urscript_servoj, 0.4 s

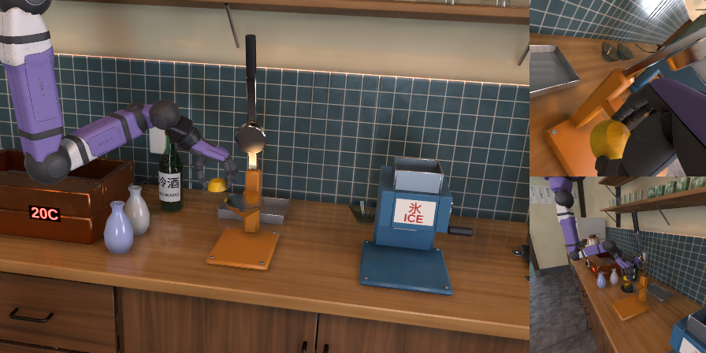R joints -47 -2 117 60 -64 -31, 383 221 177, 11 2 -99, 97 23 11, 44, tips 16 16 122, 21 75 123, 4 77 123, -12 70 119, -28 73 108. Torso joints 433. Base. Camera 502 -1231 706, 0 94 -33, 100 1 4
servoj([-0.8227, -0.0408, 2.0341, 1.0402, -1.1121, -0.5444])
rq_move(133)
set_thumb([0.016, 0.016, 0.122])
set_index([0.021, 0.075, 0.123])
set_middle([0.004, 0.077, 0.123])
set_ring([-0.012, 0.070, 0.119])
set_little([-0.028, 0.073, 0.108])
set_torso([0.433])
set_base([0.000, 0.000, 0.0000])

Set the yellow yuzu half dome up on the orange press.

servoj([-0.6611, 0.1671, 1.8703, 1.3275, -1.1538, -0.7554])
rq_move(173)
set_thumb([0.017, 0.030, 0.119])
set_index([0.021, 0.067, 0.122])
set_middle([0.004, 0.071, 0.122])
